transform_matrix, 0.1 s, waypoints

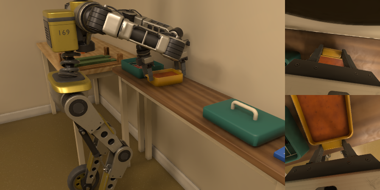R 336 -65 44, 18 -2 -98, -9 -100 0, 60. L 531 -81 46, 18 -2 -98, -9 -100 0, 60. Base. Camera -268 -1185 471, 42 82 -39, 89 -46 -2
right matrix: 0.980 -0.086 0.178 0.336 -0.085 -0.996 -0.016 -0.065 0.179 0.000 -0.984 0.044; gripper: 0.060
left matrix: 0.980 -0.091 0.178 0.531 -0.090 -0.996 -0.017 -0.081 0.179 0.001 -0.984 0.046; gripper: 0.060
base: 0.000 0.000 0.000

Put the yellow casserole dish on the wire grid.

right matrix: 0.980 -0.086 0.178 0.336 -0.085 -0.996 -0.016 -0.065 0.179 0.001 -0.984 0.046; gripper: 0.050
left matrix: 0.981 -0.083 0.175 0.531 -0.082 -0.997 -0.010 -0.081 0.176 -0.004 -0.984 0.050; gripper: 0.050
